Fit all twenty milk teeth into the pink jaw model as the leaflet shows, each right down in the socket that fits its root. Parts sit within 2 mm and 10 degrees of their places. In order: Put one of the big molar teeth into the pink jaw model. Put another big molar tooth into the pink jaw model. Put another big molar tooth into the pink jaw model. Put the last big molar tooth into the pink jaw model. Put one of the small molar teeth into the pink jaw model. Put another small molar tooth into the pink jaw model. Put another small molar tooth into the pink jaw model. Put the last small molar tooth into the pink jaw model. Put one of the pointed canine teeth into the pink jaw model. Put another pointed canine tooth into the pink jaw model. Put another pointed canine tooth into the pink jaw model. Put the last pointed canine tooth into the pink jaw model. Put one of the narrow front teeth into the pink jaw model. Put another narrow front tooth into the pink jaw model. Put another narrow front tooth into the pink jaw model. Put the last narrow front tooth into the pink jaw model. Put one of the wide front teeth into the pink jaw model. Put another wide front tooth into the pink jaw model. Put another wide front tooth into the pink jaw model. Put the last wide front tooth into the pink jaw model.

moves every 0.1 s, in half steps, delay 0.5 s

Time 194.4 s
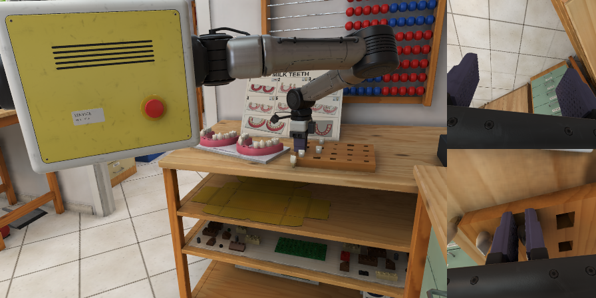C519 R560595517500600500544500590012e587512449 L398515512500600500593500536094e330481469

R500478500
R500452500
R497422501500498500500e503496471
R491406506500492500500e502500475
R467416517500476500500e499500504
R441442531500458500500e497502537
R413470548500438500500
R395488558500424500500
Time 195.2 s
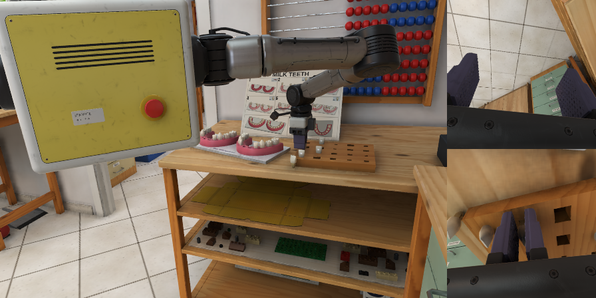C519 R560588517500600500544500590012e587511445 L398515512500600500593500536094e330480469

R384498563500416500500
R383500562500414500500
R381502560500416500500
R382500563500416500500
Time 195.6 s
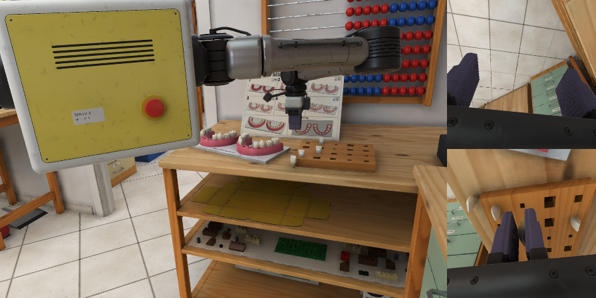C519 R552573521500600500524500597012e586511451 L398515512500600500593500536094e330480469

R382500563500414500500
R383500562500414500500
R383502562499416502500e418496606
R383506562499416502500e410494601
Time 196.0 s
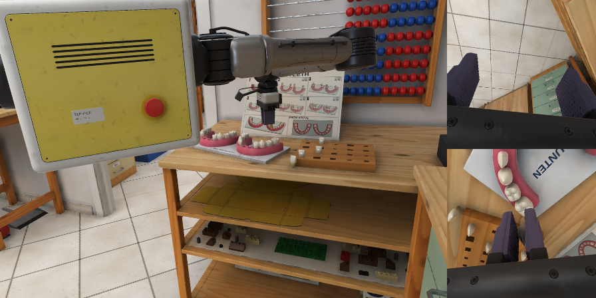C519 R528573534501600500464500593012e579510477 L398515512500600500593500536094e330480469

R384516563502416501500
R388532558502418501500
R403544549500430500500
R426550540500446500500
